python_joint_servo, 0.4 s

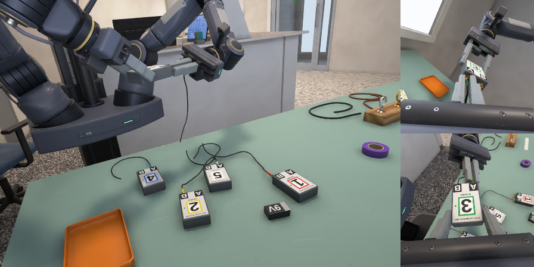R joints -6 38 8 79 26 70 81, 504 3 278, -16 74 -66, 98 21 0, 54. L joints 38 40 31 103 61 61 71, 501 93 272, 21 -98 -1, -88 -19 44, 7. Torso joints 502. Camera 1022 -207 362, -76 52 -40, 59 80 -9
right.servo_j([-0.098, 0.659, 0.136, 1.375, 0.461, 1.215, 1.411])
right.gripper.move(0.054)
left.servo_j([0.658, 0.700, 0.547, 1.792, 1.072, 1.072, 1.232])
left.gripper.move(0.007)
torso.move(0.502)

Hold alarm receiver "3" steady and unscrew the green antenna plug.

right.servo_j([-0.099, 0.658, 0.135, 1.375, 0.459, 1.214, 1.414])
right.gripper.move(0.044)
left.servo_j([0.572, 0.670, 0.424, 1.790, 1.134, 1.135, 2.189])
left.gripper.move(0.000)
